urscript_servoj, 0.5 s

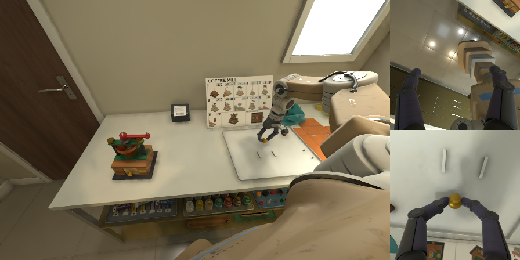R joints 96 75 -120 59 -69 13 11, 293 -660 52, 0 0 -100, 41 91 0, 18, tips 0 -18 145, 0 17 146. L joints 169 21 -142 98 -80 65 -132, 317 296 439, 0 0 -100, 0 -100 0, 126, tips 0 75 146, 0 -74 147. Torso joints 512. Base. Head -36 42. Camera 87 -52 589, 60 -43 -67, -58 -81 0
servoj([1.6799, 1.3077, -2.0913, 1.0371, -1.2010, 0.2297, 0.1867]) # right
rq_move(218) # right
set_thumb([0.000, -0.018, 0.145]) # right
set_index([0.000, 0.017, 0.146]) # right
servoj([2.9529, 0.3746, -2.4761, 1.7162, -1.3941, 1.1428, -2.3074]) # left
rq_move(0) # left
set_thumb([0.000, 0.075, 0.146]) # left
set_index([0.000, -0.074, 0.147]) # left
set_torso([0.512])
set_base([0.000, 0.000, 0.0000])
set_head([-0.6230, 0.7292])

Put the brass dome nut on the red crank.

servoj([1.8252, 1.3030, -2.0464, 1.3605, -1.3341, 0.1085, -0.2245]) # right
rq_move(248) # right
set_thumb([0.000, 0.002, 0.136]) # right
set_index([0.000, -0.012, 0.131]) # right
servoj([2.9528, 0.3746, -2.4752, 1.7162, -1.3939, 1.1426, -2.3064]) # left
set_base([0.000, 0.000, 0.0001])
